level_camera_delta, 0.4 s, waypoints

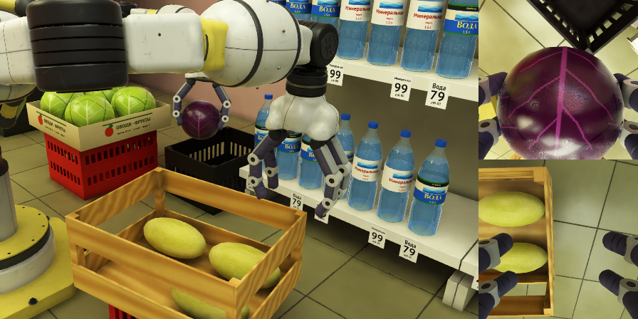R 146 490 937, 0 100 0, 86 0 -52, 120, tips 29 -73 234, 29 73 234, -29 72 235, -29 -73 235. L -130 584 1687, -8 97 -24, 100 9 2, 128, tips 30 79 235, 29 -74 235, -29 -73 235, -29 78 235. Camera 991, 1 40 92, 100 -3 0

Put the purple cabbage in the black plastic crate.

R500499500500500500501t500499500i500500500m500500500r500500500 L545520643509487503485t500486500i500523499m500523498r500472498
